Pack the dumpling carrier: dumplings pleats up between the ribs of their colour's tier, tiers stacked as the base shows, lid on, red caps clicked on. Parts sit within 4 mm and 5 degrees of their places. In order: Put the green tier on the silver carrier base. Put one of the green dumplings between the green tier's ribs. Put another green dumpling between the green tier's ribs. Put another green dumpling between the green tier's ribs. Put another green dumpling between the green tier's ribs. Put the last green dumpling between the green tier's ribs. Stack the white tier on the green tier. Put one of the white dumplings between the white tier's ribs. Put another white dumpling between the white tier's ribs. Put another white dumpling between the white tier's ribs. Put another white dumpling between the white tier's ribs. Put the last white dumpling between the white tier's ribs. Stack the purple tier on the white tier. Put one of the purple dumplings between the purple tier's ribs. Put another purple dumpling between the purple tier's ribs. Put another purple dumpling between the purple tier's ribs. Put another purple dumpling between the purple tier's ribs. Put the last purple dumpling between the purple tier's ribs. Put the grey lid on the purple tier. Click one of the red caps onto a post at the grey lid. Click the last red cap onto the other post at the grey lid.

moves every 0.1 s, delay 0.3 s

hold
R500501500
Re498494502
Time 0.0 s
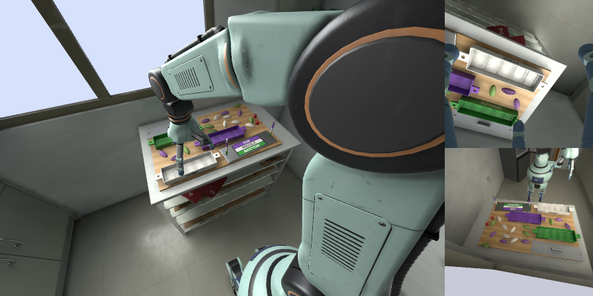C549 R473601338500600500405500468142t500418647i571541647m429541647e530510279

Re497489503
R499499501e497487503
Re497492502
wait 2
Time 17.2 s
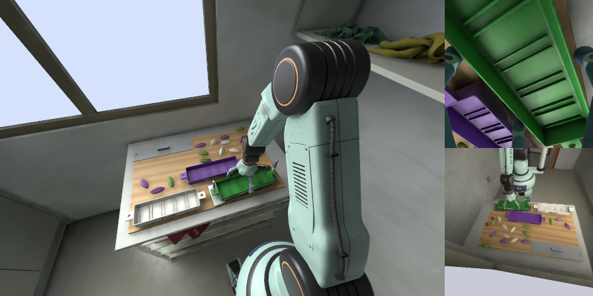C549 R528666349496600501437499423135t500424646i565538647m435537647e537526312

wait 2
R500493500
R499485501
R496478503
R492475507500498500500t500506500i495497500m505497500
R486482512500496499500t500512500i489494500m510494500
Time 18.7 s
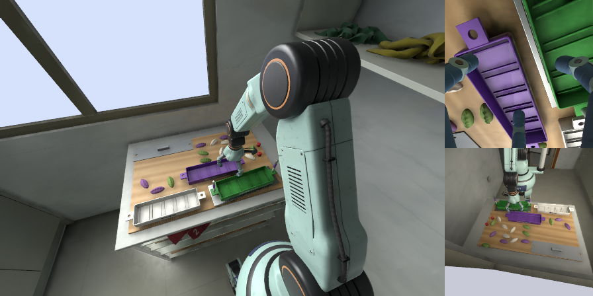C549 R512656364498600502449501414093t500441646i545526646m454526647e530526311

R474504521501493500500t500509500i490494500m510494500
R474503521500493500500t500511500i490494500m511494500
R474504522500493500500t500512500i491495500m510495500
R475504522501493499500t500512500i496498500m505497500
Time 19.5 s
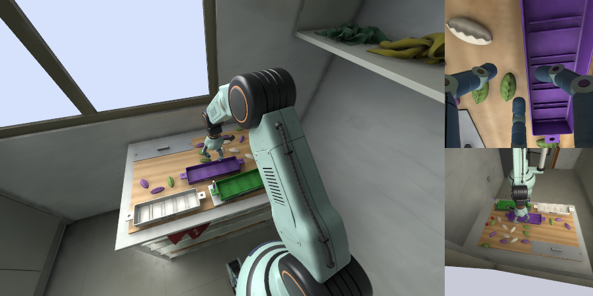C549 R489659383500600502469501405047t500466647i526515647m474515647e518541322

R479503518501495500500t500506499i497498499m504498499
R482503515501495500500t500500501i502501501m497502501
R485503512500496500500t500502501i503502501m496502501
R489502509500497500500
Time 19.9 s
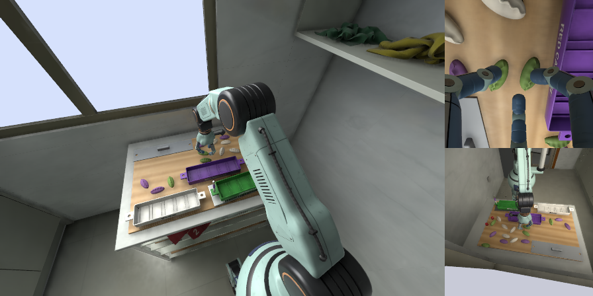C549 R479660391500600502478502403038t500469646i522513646m479512646e513551326

R492501507t500501500
R496500504501499500500
R499500501
hold
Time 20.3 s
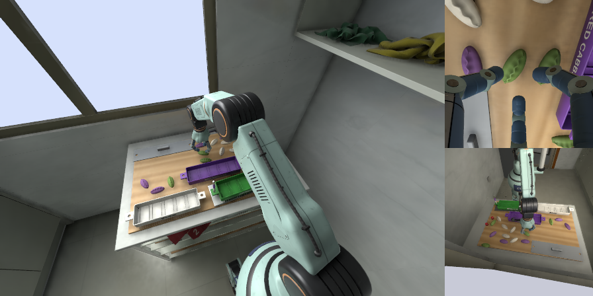C549 R474661395501600502482502402041t500471647i524514647m475514647e510557328

hold
R500507500
R500514501
R500521501500499500500
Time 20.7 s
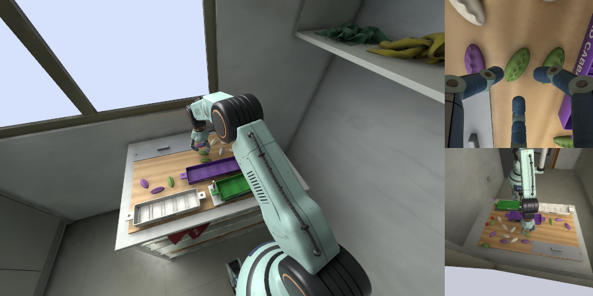C549 R474661396501600502483502402042t500471647i525514647m475514647e510557328

R500523500
R500519500
R500512500
R500506500
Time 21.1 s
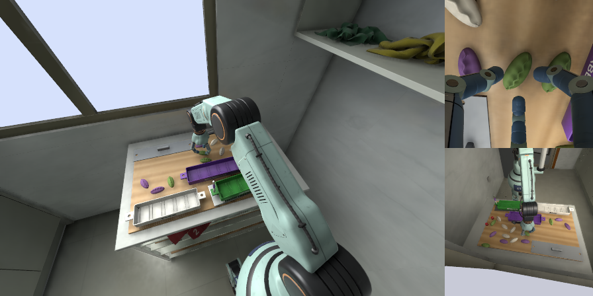C549 R474669396501600502484502401042t500471647i525514647m475514647e509561330

hold
hold
Rt500505500i496497500m505497500
hold
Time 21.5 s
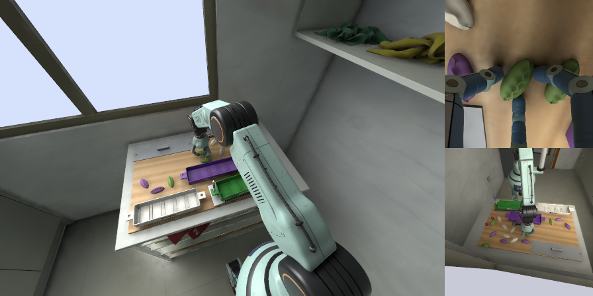C549 R474672396501600502484502401042t500471647i525514647m475514647e508563331

Rt500505500i495497500
Rt500502499i498499499m502499499
Rt500505498i494497497m506496497
Rt500508496i490494495m510494495
Rt500509496i490494495m511494495
Ri491494496
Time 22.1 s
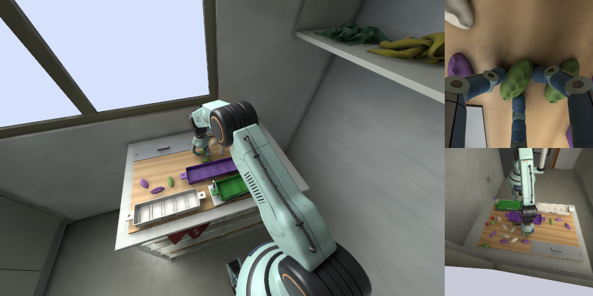C549 R474672396501600502484502401035t500474647i522513647m478513647e508563330

Rt500508497m507495497
Ri492494497
hold
R500498500
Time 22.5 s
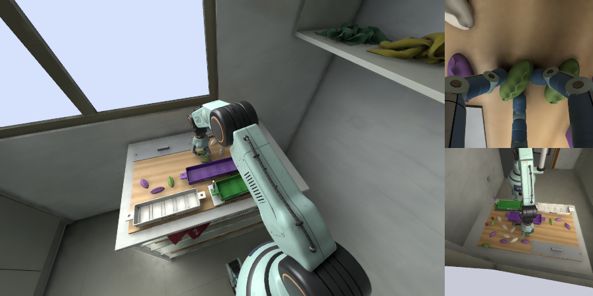C549 R474673396501600502484502401030t500476646i520512645m481512645e508563330

R500495500
R500495500i494494497m504495498
hold
hold
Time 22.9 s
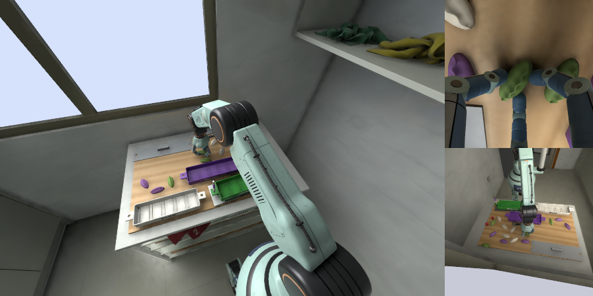C549 R474672396501600502484502401027t500476646i518511645m483511645e508563330

Rt500508497i496493497m502496499
hold
R500496500
R500489500
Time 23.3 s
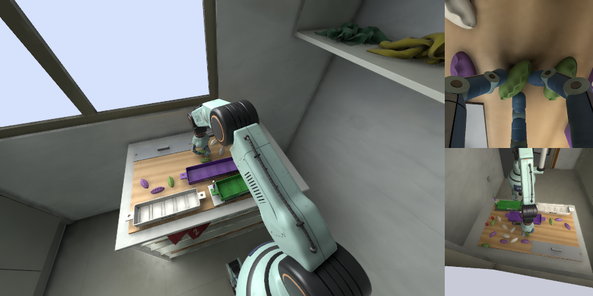C549 R474671396501600502484502401026t500476646i518511645m483510645e509562330

R503482495499503500500
R507476487499507501500
R512477477499511502500
R517484468498515502500
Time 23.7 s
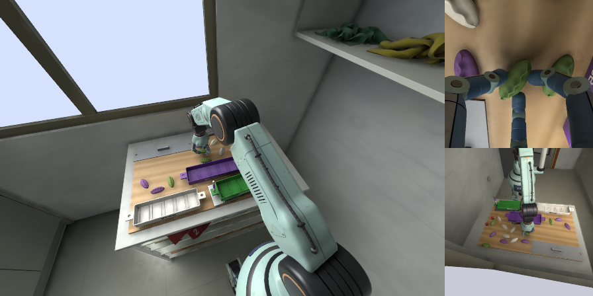C549 R474667395501600502482502402026t500476646i518510645m483510645e509559329

R519491463497517502500
R519494462497518503500
R520495462497519503500t500509497i497494498m501496500
R520496462497519502500
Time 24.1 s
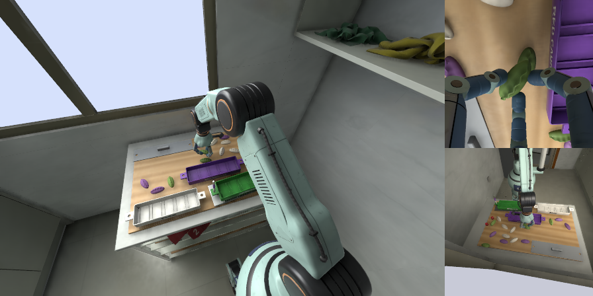C549 R481660382497600500462499408026t500477646i518510645m483510645e514544322

R519496462497518502500
R520496462496518502500
R520496462496518501500
R520496463496518501500
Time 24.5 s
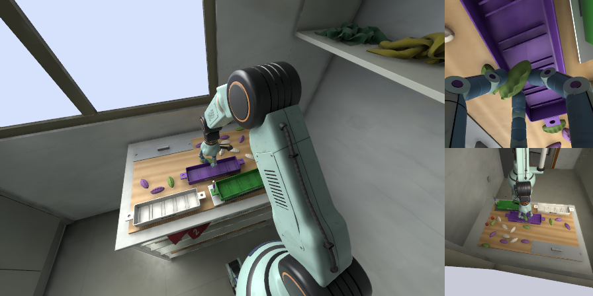C549 R489658365493600498438494422026t500477646i518510645m483509646e520532314

R520497462496518502500
R519497463496517502500
R517499466496516501500
R515501472496513500500
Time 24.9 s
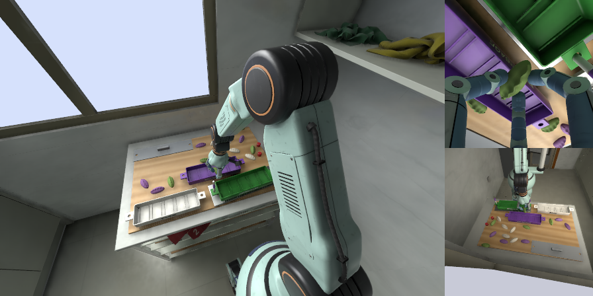C549 R498656349489599495419488442026t500477646i518510645m483509646e526524306

R510507481497509500500t500509496i497493498m500496499
R505514490
R502519496499501500500
R500518500
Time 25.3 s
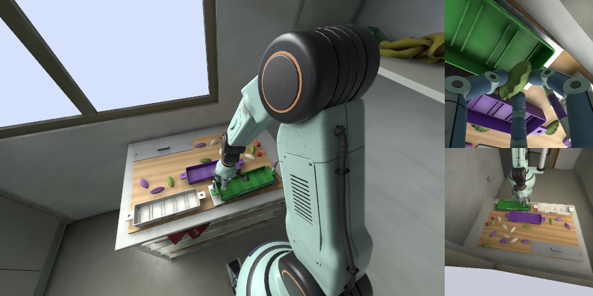C549 R504657337486599494410485460026t500477646i518510645m483509646e529520302

R500513501
R500506500
hold
hold
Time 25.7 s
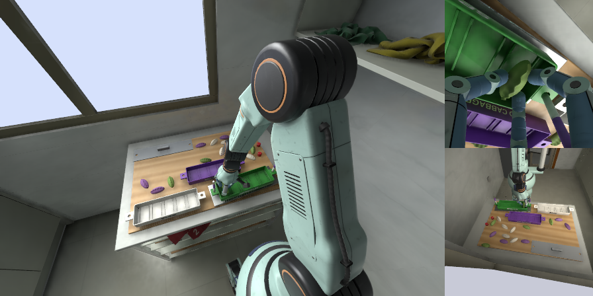C549 R504664335486599493409484461026t500477646i518510645m483509645e527524307

hold
R500504500501502501500t500505498i498496499m498497500
R500508499501504501500t500503499i499498499m497499500
R500507499t500502499i500499500m497500500
Rt500501499i501500500m497501500
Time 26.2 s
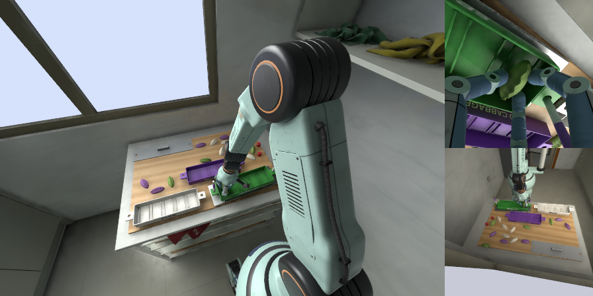C549 R504665335486599493409484461026t500477646i518510645m483509645e527524308

Rt500501500
hold
Rm501500500
Ri501500500
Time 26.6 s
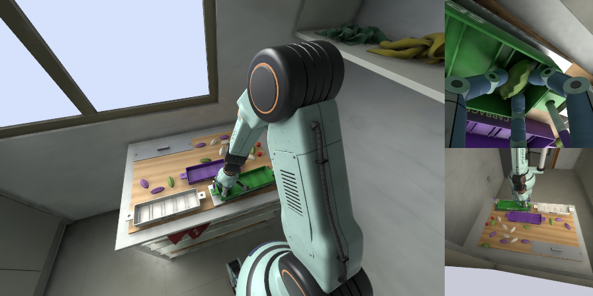C549 R504667335485599494408484464029t500477646i519510646m480510646e527525309

R501500499500501500500t500501500m501501500
R502500499500503500500
R502500499500505499500
Rt500500499m500499500
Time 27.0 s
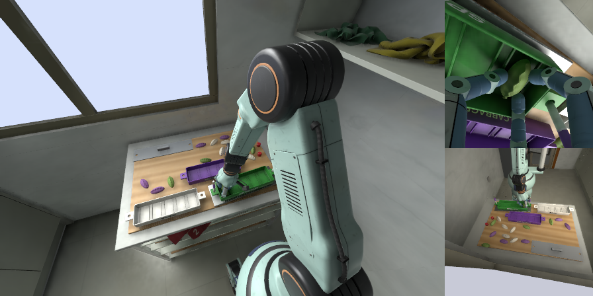C549 R504667335485599494408484464030t500476646i519511646m480511646e527525309

R501500500500501500500t500499500i501500500m499500500
Rt500498500i502501500m498500500
hold
R500496499m499500500
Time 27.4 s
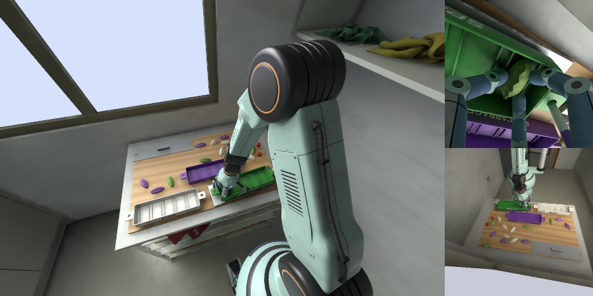C549 R505667335485599495406485469030t500476646i519511646m480512646e527525308

R500492499
R500487500i502500501
R500484501i502501501m499501500
R500486501
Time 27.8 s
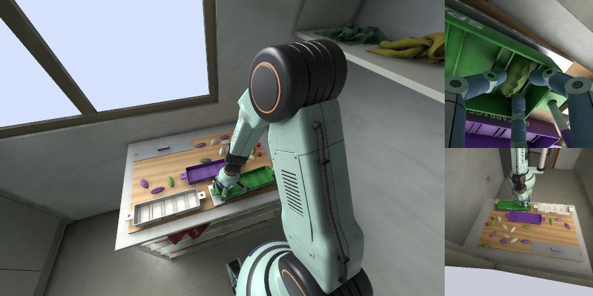C549 R505666335485599495406484469033t500474646i520512645m479512646e527524307

R500490500t500499500
R500494500i501501500
hold
hold
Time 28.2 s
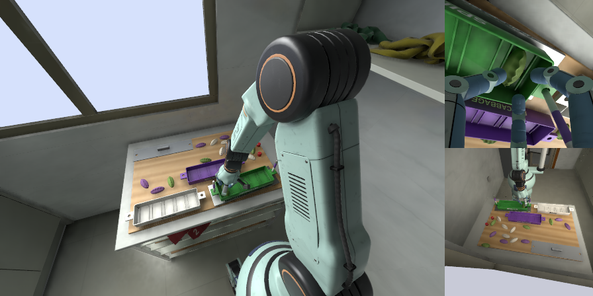C549 R505660335485599495406484469034t500474646i522512646m478512646e529521304

hold
R499493500t500498500i503501500m497502500
R499484501
R497471501t500498500
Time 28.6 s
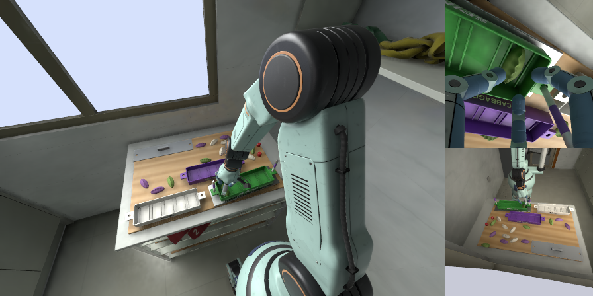C549 R505659335485599495406484469036t500474646i523513646m478513646e530520302

R493461501i501501500
R483457503500499499500
R473461505500498498500
R462477509501498497500
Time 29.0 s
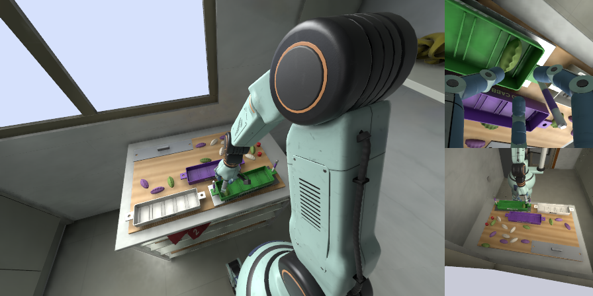C549 R503647335485599495406484469042t500471646i525514646m475514646e533514293

R453494510501498497500
R448506511501497497500
R448512510502497497500
R448514510502497497500
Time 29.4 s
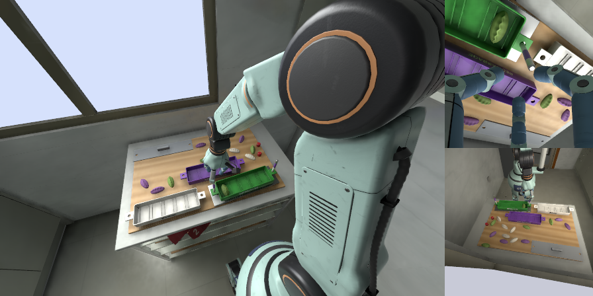C549 R488637339490599496407489466042t500471646i525514646m475514646e528514290

R447513510501497497500
R447514510501497497500
R448515510502498498500
R449517510502498498500
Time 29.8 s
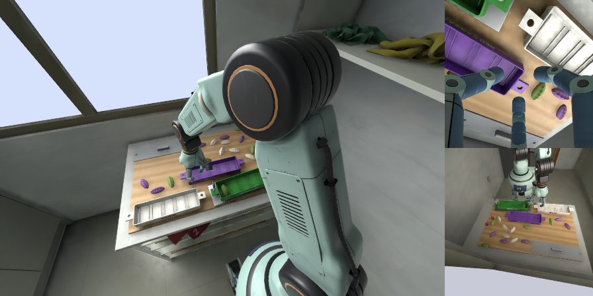C549 R465642344496600497408495462042t500471646i525514646m475514646e513523298

R451520509502497498500
R459527508502497498500
R470531506
R484527504501499499500
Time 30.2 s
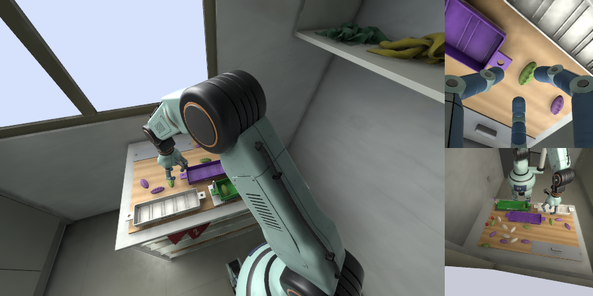C549 R443649348501600500409500458042t500471646i525514646m475514646e497537303

R494519501
R499510500500500501500
hold
hold
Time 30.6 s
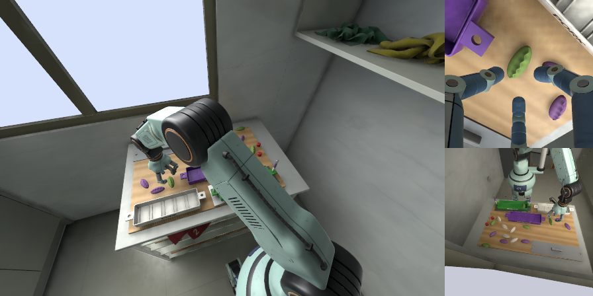C549 R435659350503600501410503457042t500471646i525514646m475514646e490547306

hold
R500507499
R500514499
R500521499
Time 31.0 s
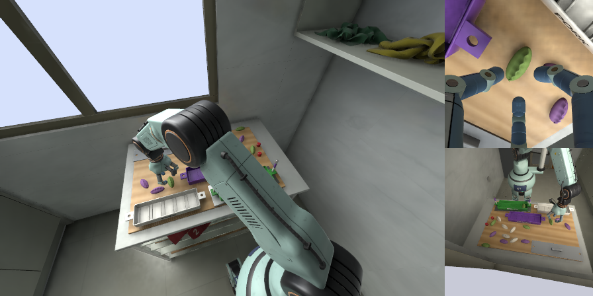C549 R435661350502600501410502457042t500471646i525514646m475514646e489549306

R500523500
R500519500
R500511500
R500506500
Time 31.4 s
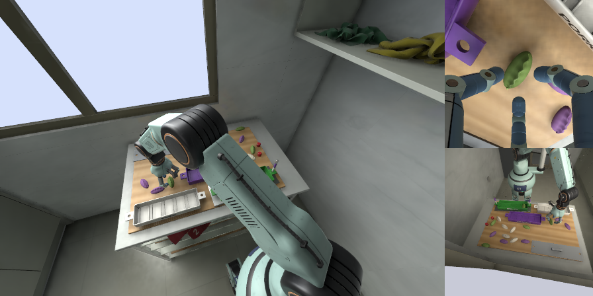C549 R435669350502600500410502457042t500471646i525514646m475514646e487553308

hold
hold
Rt500504500i496498500m503498500
hold
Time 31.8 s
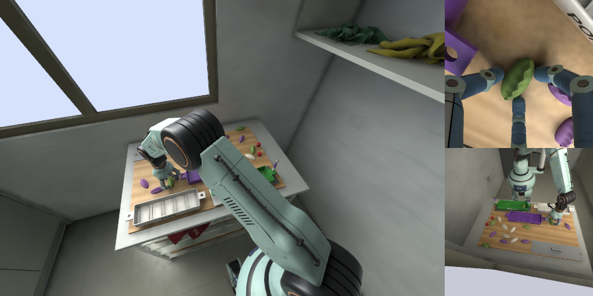C549 R434672350502600501410502457042t500471646i525514646m475514646e486555308

Rt500504500
Rt500504500i496498500m503498500
Rt500501500i499499500m501500500
Rt500504499i495497498m505498499
Rt500505498i493496497m506496498
Rt500506498i492495497m507496498
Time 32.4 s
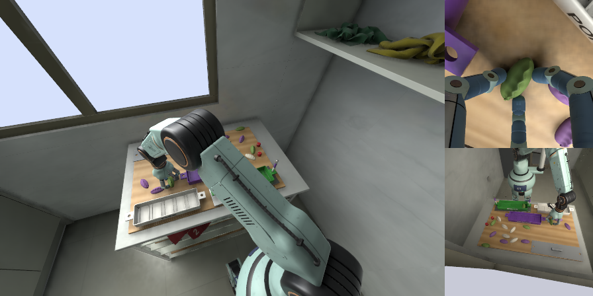C549 R434672350502600501410502457034t500475647i521513647m478513646e486555308

Rt500506498
Ri494496498m506496498
Ri495496498
R500499500
R500496500
R500491500
R501483500
R503475500
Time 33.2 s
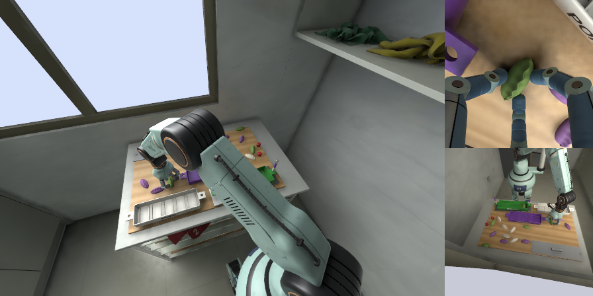C549 R435672350502600501410502457031t500476646i520512646m479512646e486555308

R512466499
R522461498500500501500
R534465497500501501500i496496498m504496498
R544472496499502501500
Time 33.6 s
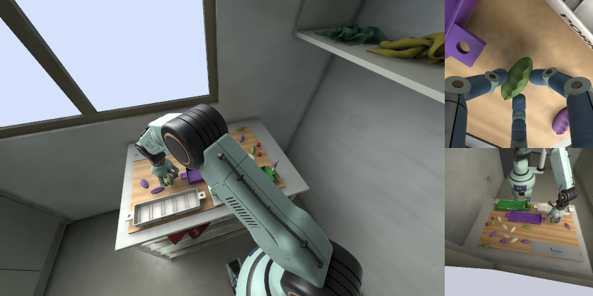C549 R436663350502600501410502457030t500477646i519511646m480512646e491547306

R548479495499502502500
R550483495499502502500
R552485495499501501500
R551486495499501501500
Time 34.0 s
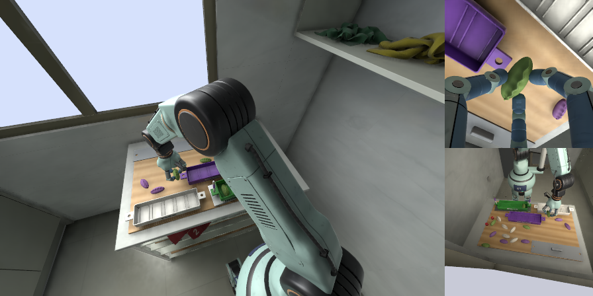C549 R451649348499600501409500458030t500477646i519511646m480511646e504531302

R551485495499502502500
R551485495499502502500
R552485495499502501500
R551485495499502501500t500506498i497497499m503496498
